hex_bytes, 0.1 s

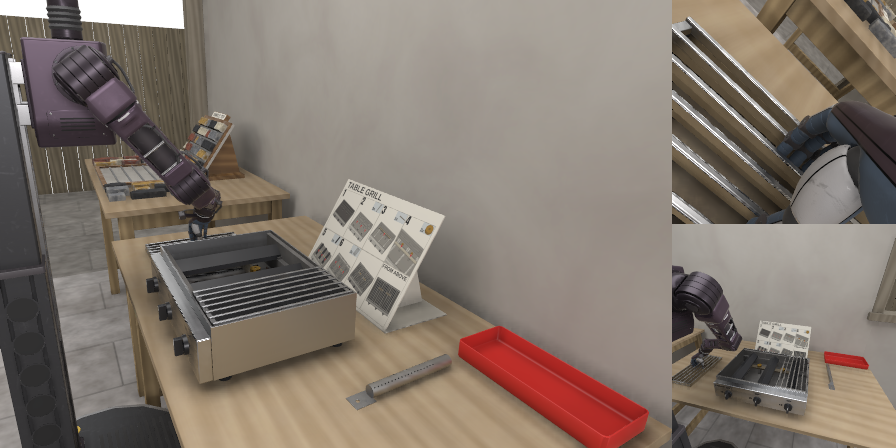R -437 535 1415, -1 100 0, -54 -1 84, 51, tips 12 7 105, 18 71 106, 3 70 106, -10 70 102, -23 66 92. Base. Camera 537, 1 31 95, 100 -3 0

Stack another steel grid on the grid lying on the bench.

8047FD7FD8008008003438017BC7F380083F7FF80083D7FE80082F7FF7FF84F801800800800
